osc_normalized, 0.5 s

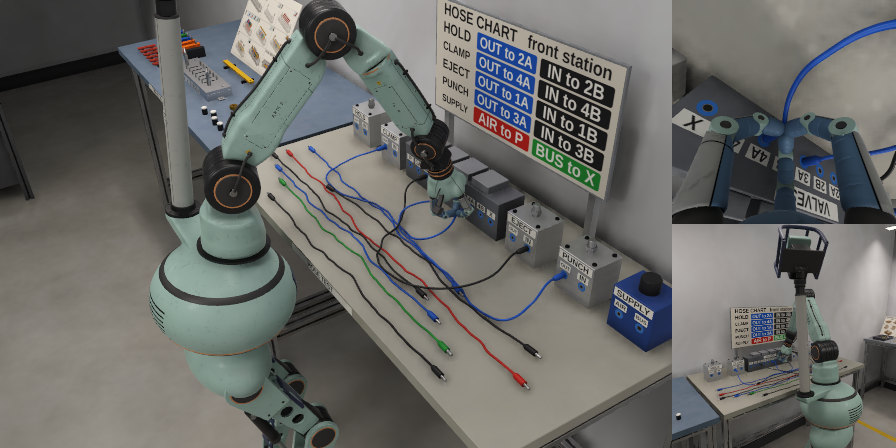R 494 -120 40, 36 3 -93, -18 98 -4, 0, tips 0 -8 133, 6 5 132, -4 5 132. Base. Camera -402 -1275 1004, 36 75 -56, 88 -48 -7

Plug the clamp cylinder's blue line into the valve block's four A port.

[0.072, 0.002, -0.001, 0.000, 0.000, 0.000, 0.65, 0.000, 0.000, 0.000, 0.000, 0.000, 0.000, 0.000, 0.000, 0.000, -0.002, 0.000, 0.000]
